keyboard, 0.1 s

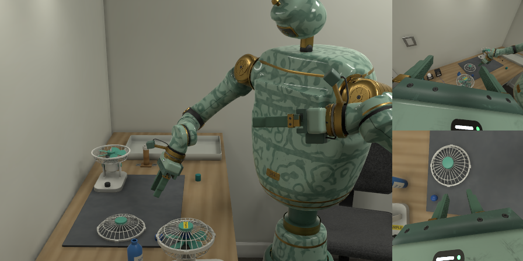R -133 652 1339, -45 88 -13, -25 1 97, 42. L 154 272 882, -86 17 49, 51 24 82, 110. Camera 1579, 0 31 95, 100 0 0

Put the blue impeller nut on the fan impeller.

R> d10 f8 s19 q3 j1
